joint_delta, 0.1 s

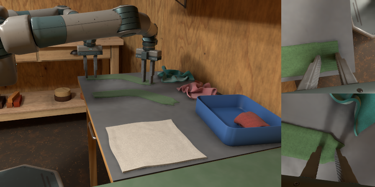R joints 100 16 -110 66 -74 78 21, 739 -104 817, 0 0 -100, 44 -90 0, 34. L joints 97 32 -100 120 92 -82 -14, 502 109 816, 0 0 -100, -98 20 0, 37. Torso joints 567. Base. Camera 76 -1135 1203, 48 80 -35, 86 -51 3

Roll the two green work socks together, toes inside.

R497500499499499498499500 L497499499499497501499497 B500500500
